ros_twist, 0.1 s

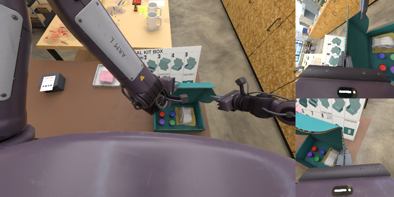R 410 -313 205, 55 33 -77, 52 -86 0, 2. L 416 -112 285, 66 -54 -52, -64 -4 -77, 3. Base. Camera 116 0 740, 45 2 -89, 5 -100 0

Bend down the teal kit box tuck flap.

right_twist: {linear: {x: 0.019, y: -0.025, z: 0.000}, angular: {x: 0.06, y: 0.00, z: 0.66}}
right_gripper: {position: 0.026}
left_twist: {linear: {x: 0.000, y: 0.000, z: 0.000}, angular: {x: 0.00, y: 0.00, z: 0.00}}
left_gripper: {position: 0.026}
cmd_vel: {linear: {x: 0.000, y: 0.000}, angular: {z: 0.00}}
